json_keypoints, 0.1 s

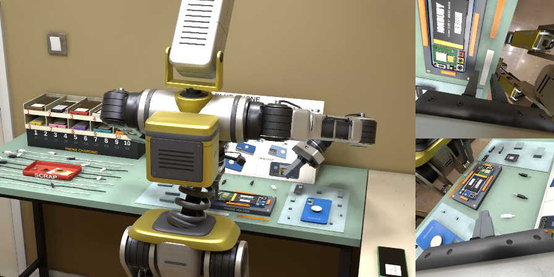R 403 -226 78, -45 62 -64, 81 58 0, 0. L 209 -18 50, 0 0 -100, -100 4 0, 26. Base. Camera -1453 -405 871, 91 22 -34, 24 -97 1
{"right": {"points": [457.1, -301.0, 154.9, 395.2, -232.2, 77.8, 411.5, -220.6, 77.7]}, "left": {"points": [209.5, -17.5, 170.2, 186.5, -16.9, 50.2, 232.5, -18.9, 50.2]}, "base": [0.0, 0.0, 0.000]}

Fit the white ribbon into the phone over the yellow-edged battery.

{"right": {"points": [457.1, -301.0, 154.6, 395.3, -232.2, 77.5, 411.5, -220.6, 77.4]}, "left": {"points": [206.7, -17.7, 169.2, 183.5, -17.1, 49.3, 229.5, -19.1, 49.2]}}
